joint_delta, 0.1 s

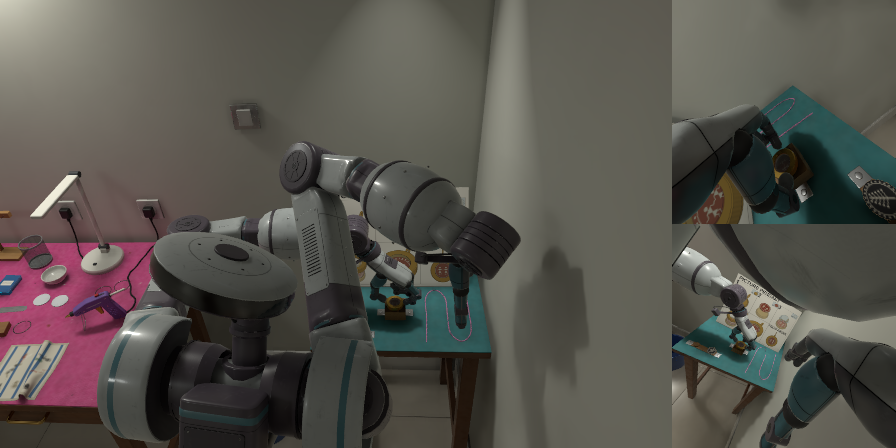R joints 152 -22 55 143 69 116 57, 330 -387 382, 0 0 -100, 100 0 0, 119, tips 21 -14 152, 30 130 154, 6 130 155. L joints 118 18 -89 102 89 -54 -9, 612 -219 44, 0 2 -100, 2 100 2, 28, tips 24 -25 134, 25 -91 135, 9 -55 92. Torso joints 318. Base. Camera -444 -343 1145, 77 20 -60, 20 -98 -8

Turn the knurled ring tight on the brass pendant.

R499500501501502499499500 L506509486556329498792499t500501499i500500500m500500500 T501 B500500500
